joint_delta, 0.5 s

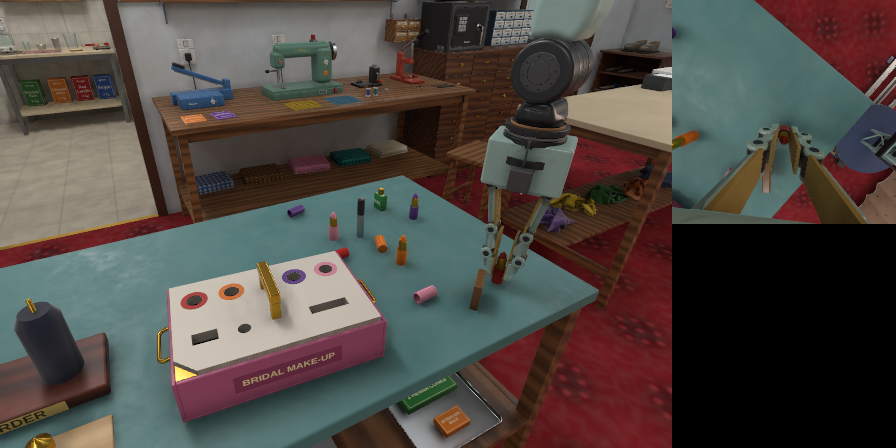R joints -18 50 125 2 5 -104, 610 190 46, 0 0 -100, -86 -50 0, 19. Torso joints 235. Camera 228 739 478, 76 -41 -50, -47 -88 0

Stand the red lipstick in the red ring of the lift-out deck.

R463442473481585549492
